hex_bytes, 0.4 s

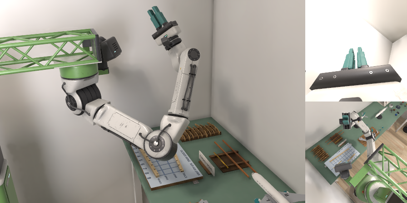R -5 154 1228, -47 -82 33, 76 -57 -31, 13. Base. Camera 841, -2 39 92, 100 5 0

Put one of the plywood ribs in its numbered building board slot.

3CD7D82064AF1825FDDDB800800800
